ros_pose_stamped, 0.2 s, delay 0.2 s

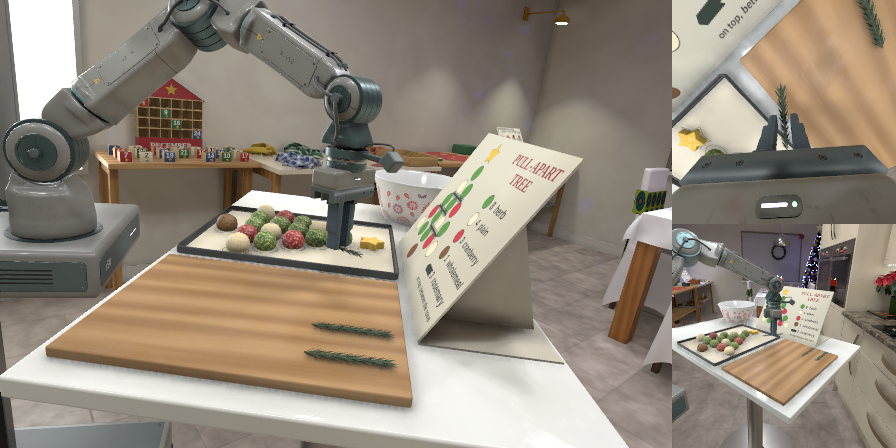R 575 -252 78, 0 -1 -100, -76 -65 1, 18. Base. Camera 412 -912 303, 22 93 -28, 97 -20 10
pose: {position: {x: 0.5747, y: -0.2517, z: 0.0785}, orientation: {x: 0.910, y: -0.416, z: 0.002, w: 0.004}}
gripper: {position: 0.0176}
base: {forward: 0.0000, left: 0.0000, turn_left: 0.000}

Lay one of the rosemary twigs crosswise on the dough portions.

pose: {position: {x: 0.5713, y: -0.1987, z: 0.0790}, orientation: {x: 0.833, y: -0.554, z: 0.001, w: 0.004}}
gripper: {position: 0.0171}
